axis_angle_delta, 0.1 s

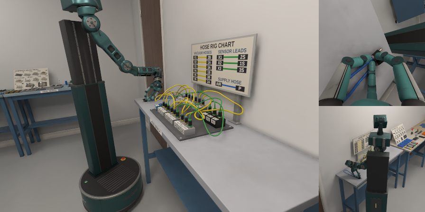R 255 287 897, -28 -55 -79, -95 4 30, 11, tips 0 -11 151, 16 9 153, -11 6 152. Base. Camera 1156 -603 1230, -63 71 -30, 76 65 -6

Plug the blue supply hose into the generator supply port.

position: -0.2 -0.3 -1.0; rotation: -0.39 0.49 -0.78 0.2; gripper: 0.0; thumb: 0.0 0.3 -0.2; index: -1.1 -0.6 -0.5; middle: 0.5 -0.3 -0.3
base: 0.0 0.0 0.0
